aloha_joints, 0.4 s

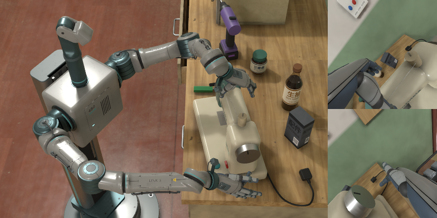R joints 96 17 82 56 118 39 -130, 715 105 214, -11 93 -35, 93 -2 -36, 0, tips 56 104 74, 21 75 123, 4 150 97, -17 141 93, -40 120 81. L joints 104 51 111 89 -15 165 165, 557 312 323, -13 7 -99, -75 -66 6, 93, tips 15 10 122, 21 -104 119, 3 -105 123, -13 -105 120, -29 -102 98. Torso joints 746. Camera 1132 -754 1721, -42 47 -77, 79 61 -6
[1.808, 0.884, 1.942, 1.558, -0.270, 2.878, 2.887, 1.00, 0.015, 0.010, 0.122, 0.021, -0.104, 0.119, 0.003, -0.105, 0.123, -0.013, -0.105, 0.120, -0.029, -0.102, 0.098, 1.684, 0.298, 1.435, 0.985, 2.061, 0.676, -2.262, 0.00, 0.056, 0.104, 0.074, 0.021, 0.075, 0.123, 0.004, 0.150, 0.097, -0.017, 0.141, 0.093, -0.040, 0.120, 0.081, 0.746]

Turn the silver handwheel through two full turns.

done
